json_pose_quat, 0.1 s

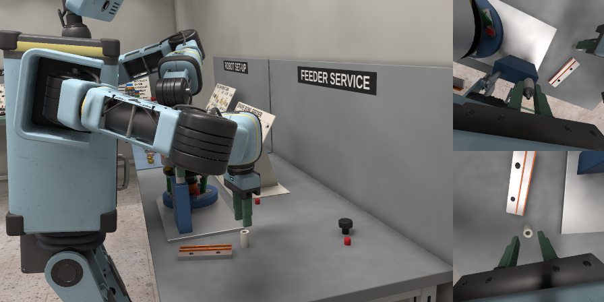R 359 -225 76, -1 0 -100, -15 99 0, 37. L 228 -97 181, -1 0 -100, 16 -99 -1, 21. Base. Camera 101 -1165 494, 23 94 -24, 97 -25 -6
{"right": {"position": [0.359, -0.225, 0.076], "rotation": [0.004, 0.077, -0.997, 0.000], "gripper": 0.037}, "left": {"position": [0.228, -0.097, 0.181], "rotation": [0.003, -0.997, -0.078, 0.004], "gripper": 0.021}, "base": [0.000, 0.000, 0.000]}

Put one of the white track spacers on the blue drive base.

{"left": {"position": [0.228, -0.097, 0.177], "gripper": 0.000}}
